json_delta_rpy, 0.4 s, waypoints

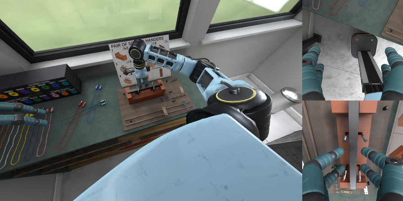R 480 -243 147, -2 0 -100, 95 -31 -2, 29, tips 19 -23 131, 19 23 131, -19 23 131, -19 -23 131. L 361 199 379, 0 0 -100, 0 -100 0, 112, tips 19 66 131, 19 -66 131, -19 -66 131, -19 66 131. Base. Head -36 58. Camera 109 -40 630, 42 -31 -85, -59 -81 0

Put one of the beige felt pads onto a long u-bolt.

{"right": {"position": {"x": -0.2, "y": 0.2, "z": -0.1}, "rotation": {"roll": 0.0, "pitch": 0.1, "yaw": 0.0}, "grip": 0.76, "thumb": {"thumb_x": 0.0, "thumb_y": -33.6, "thumb_z": 2.2}, "index": {"index_x": 0.0, "index_y": 34.3, "index_z": 2.0}, "middle": {"middle_x": 0.0, "middle_y": 34.2, "middle_z": 2.0}, "ring": {"ring_x": 0.0, "ring_y": -34.2, "ring_z": 2.0}}, "left": {"position": {"x": 0.1, "y": -0.1, "z": 0.0}}}
